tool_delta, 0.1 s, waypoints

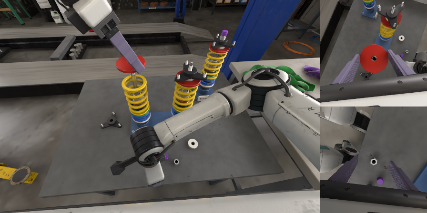R -30 537 112, 0 100 0, -32 0 95, 92. L -82 205 329, 35 91 23, 56 0 -83, 82. Base. Head -3 52. Camera 1283, 0 79 61, 100 0 0

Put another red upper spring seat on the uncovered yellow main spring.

R500500510500501500470 L494500514499501501490 B500500500 E498499
